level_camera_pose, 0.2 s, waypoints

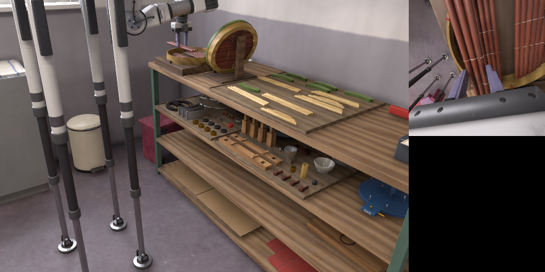R -123 400 1999, -1 100 -1, 82 1 57, 38. Base. Camera 1365, 1 44 90, 100 -2 0
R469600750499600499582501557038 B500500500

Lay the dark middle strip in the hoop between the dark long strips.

R477603764500600501581500558029
